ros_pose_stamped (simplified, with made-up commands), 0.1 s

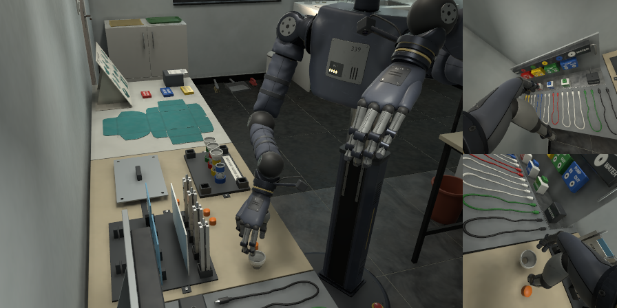R 524 26 876, 0 0 -100, 96 26 0, 61, tips 15 9 124, 24 84 126, 6 85 125, -10 41 66, -22 39 59. L 600 330 1325, 0 0 -100, -100 0 0, 96, tips 15 12 123, 21 -106 124, 4 -106 125, -13 -107 122, -28 -104 102. Base. Camera 1203 595 1638, -63 -62 -48, -70 71 1
right_pose: {position: {x: 0.5244, y: 0.0264, z: 0.8758}, orientation: {x: 0.607, y: 0.795, z: -0.002, w: 0.001}}
right_gripper: {position: 0.0605}
right_thumb: {thumb_x: 0.0150, thumb_y: 0.0089, thumb_z: 0.1244}
right_index: {index_x: 0.0239, index_y: 0.0844, index_z: 0.1256}
right_middle: {middle_x: 0.0061, middle_y: 0.0846, middle_z: 0.1255}
right_ring: {ring_x: -0.0100, ring_y: 0.0406, ring_z: 0.0660}
right_little: {little_x: -0.0217, little_y: 0.0388, little_z: 0.0595}
left_pose: {position: {x: 0.5999, y: 0.3299, z: 1.3245}, orientation: {x: 0.708, y: -0.707, z: -0.001, w: 0.000}}
left_gripper: {position: 0.0960}
left_thumb: {thumb_x: 0.0151, thumb_y: 0.0120, thumb_z: 0.1231}
left_index: {index_x: 0.0211, index_y: -0.1057, index_z: 0.1242}
left_middle: {middle_x: 0.0040, middle_y: -0.1062, middle_z: 0.1253}
left_ring: {ring_x: -0.0125, ring_y: -0.1069, ring_z: 0.1215}
left_little: {little_x: -0.0281, little_y: -0.1044, little_z: 0.1022}
base: {forward: 0.0000, left: 0.0000, turn_left: 0.000}

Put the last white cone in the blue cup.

right_pose: {position: {x: 0.5301, y: 0.0380, z: 0.8640}, orientation: {x: 0.603, y: 0.798, z: 0.002, w: 0.001}}
right_gripper: {position: 0.0608}
right_thumb: {thumb_x: 0.0151, thumb_y: 0.0088, thumb_z: 0.1244}
right_index: {index_x: 0.0239, index_y: 0.0846, index_z: 0.1256}
right_middle: {middle_x: 0.0060, middle_y: 0.0847, middle_z: 0.1255}
right_ring: {ring_x: -0.0100, ring_y: 0.0406, ring_z: 0.0655}
right_little: {little_x: -0.0215, little_y: 0.0389, little_z: 0.0594}
left_pose: {position: {x: 0.5993, y: 0.3300, z: 1.3245}, orientation: {x: 0.708, y: -0.707, z: 0.000, w: 0.000}}
base: {forward: -0.0001, left: 0.0000, turn_left: 0.000}
